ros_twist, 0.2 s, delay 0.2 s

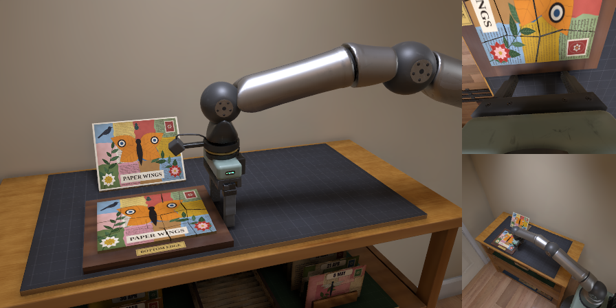R 748 -120 29, -1 0 -100, 1 -100 0, 90. Base. Camera 942 545 449, -28 -87 -40, -95 30 1

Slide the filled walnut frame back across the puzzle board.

twist: {linear: {x: -0.006, y: 0.001, z: 0.050}, angular: {x: 0.00, y: 0.00, z: 0.00}}
gripper: {position: 0.090}
cmd_vel: {linear: {x: 0.000, y: 0.000}, angular: {z: 0.00}}
